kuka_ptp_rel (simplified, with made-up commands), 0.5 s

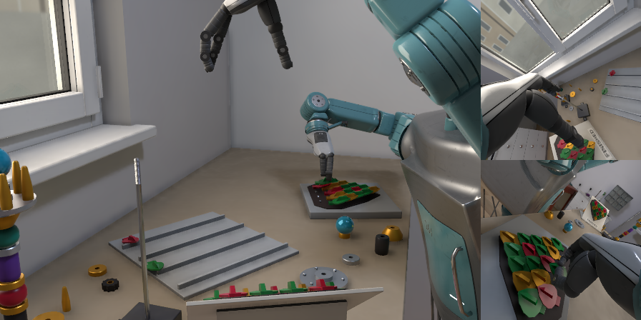R joints 131 116 -96 117 129 -99 -69, 306 -426 58, -10 7 -99, 15 99 6, 0, tips 17 36 106, 19 52 108, 6 45 63. L joints 159 16 -80 66 94 -106 52, 561 87 416, 0 0 -100, -100 0 0, 96, tips 15 12 123, 21 -106 124, 4 -106 125. Torso joints 81. Base. Camera 618 846 464, -5 -96 -26, -100 6 -1

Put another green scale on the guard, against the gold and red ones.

R: PTP_REL {A1 -2.97, A2 -3.35, A3 -2.59, A4 -2.30, A5 -0.76, A6 0.76, A7 1.86}
